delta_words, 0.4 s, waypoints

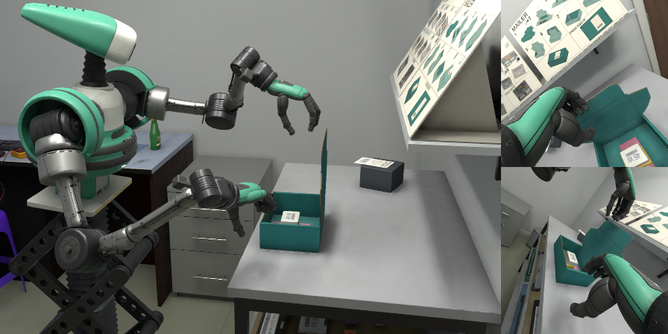R -2 520 1222, 25 91 34, 54 -42 73, 69, tips 15 5 124, 21 89 126, 4 90 125, -12 88 122, -28 91 108. L 129 344 1404, 24 97 -6, -95 25 18, 34, tips 15 -21 124, 21 -71 125, 4 -70 125, -12 -71 121, -27 -74 109. Base. Camera 636, 0 30 95, 100 1 0

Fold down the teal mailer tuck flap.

R right 36 down 29 away 48 tipaway 2 ccw 4 tipright 2 close 17t499509500i500496500m500495500r500498500l500497501 L right 47 up 4 near 9 tipnear 1 tipright 7 close 14t501493499i500503499m500502500r500500500l500501500
